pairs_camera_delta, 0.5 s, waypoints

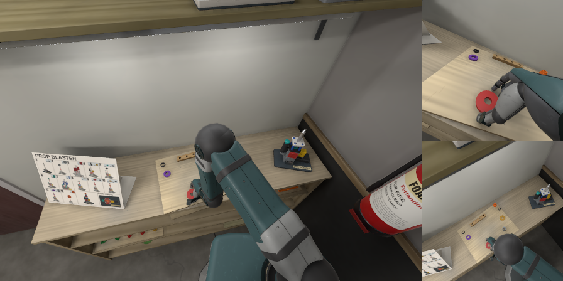R -95 270 938, -35 63 69, -15 -77 62, 42, tips 15 8 125, 15 86 125, 6 43 74. Base. Head 11 51. Camera 927, 0 -63 -78

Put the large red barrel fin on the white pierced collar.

position x=+0 y=+2 z=+2 rotation rx=+0.1 ry=+0.2 rz=+0.0 grip=-7 thumb thumb_x=-1 thumb_y=+5 thumb_z=+0 index index_x=+0 index_y=-5 index_z=+0 middle middle_x=+0 middle_y=+0 middle_z=-1 | base forward=+0 left=+0 turn_left=+0.0
